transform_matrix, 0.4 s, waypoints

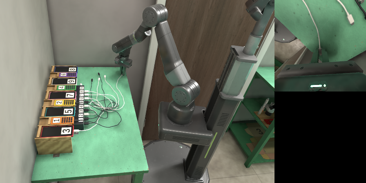R 439 -351 14, 0 0 -100, 93 -36 0, 10. Camera 335 989 895, -1 -79 -61, -99 -7 11
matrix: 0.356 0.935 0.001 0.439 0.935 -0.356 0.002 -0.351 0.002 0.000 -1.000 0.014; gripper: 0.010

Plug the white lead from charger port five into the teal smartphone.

matrix: -0.040 0.999 0.006 0.433 0.999 0.040 -0.001 -0.299 -0.001 0.006 -1.000 0.122; gripper: 0.000
